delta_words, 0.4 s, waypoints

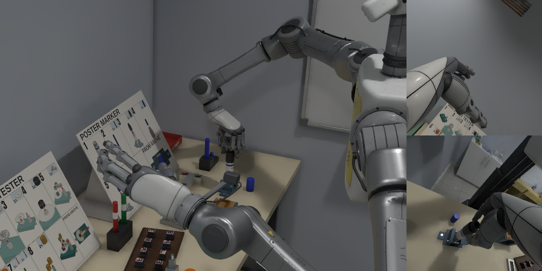R 125 933 1978, 0 100 1, 81 0 -58, 20, tips 14 26 134, 16 76 135, 7 47 80, -11 43 71. L -102 557 1141, -37 -3 93, 85 38 36, 104, tips 9 10 133, 25 -112 135, 7 -113 135, -11 -113 131. Base. Camera 1069, 2 41 91, 100 -4 0

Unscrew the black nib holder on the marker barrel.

R down 2 away 2 cw 52 tipleft 1 close 1t500500500i500499500m500499500r500500500 L right 0 tipaway 0 B500500500
